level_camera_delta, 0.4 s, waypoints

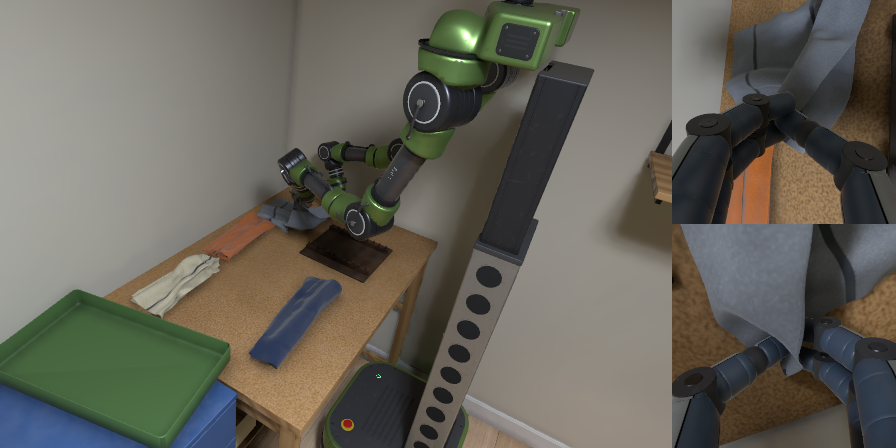R 92 905 1581, -9 99 6, -70 -10 70, 0, tips 0 -4 141, 12 9 145, -12 9 145. L -28 777 1396, -10 70 71, 73 53 -42, 0, tips 0 2 144, 12 0 145, -12 -2 147. Base. Camera 939, 7 52 85, 99 -13 0

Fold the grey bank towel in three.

R498494501501499501525t500480504i500514502m500515501 L500500500t500480487i500516491m500518490 B500500500
